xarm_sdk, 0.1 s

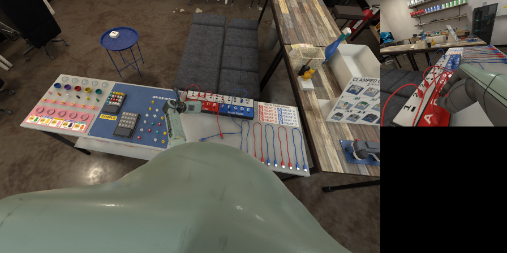R 716 117 70, 68 4 -73, 5 -100 0, 0, tips 22 45 148, 22 66 150, 8 53 79, -14 51 71. Base. Camera 89 14 921, 46 11 -88, 23 -97 0
arm.set_servo_cartesian([715.8, 117.3, 70.3, -179.8, -42.9, 2.6])
arm.set_gripper_position(0)
arm.move_thumb(22.4, 45.0, 148.3)
arm.move_index(22.1, 66.4, 150.3)
arm.move_middle(8.1, 53.3, 79.2)
arm.move_ring(-14.0, 50.6, 70.8)
base.move(0.0, 0.0, 0.0)

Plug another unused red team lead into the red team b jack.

arm.set_servo_cartesian([715.7, 117.0, 61.0, -179.8, -42.1, 2.6])
arm.move_thumb(19.9, 50.0, 146.8)
arm.move_index(22.6, 61.4, 148.6)
arm.move_middle(8.1, 53.3, 79.5)
arm.move_ring(-14.0, 50.6, 70.2)
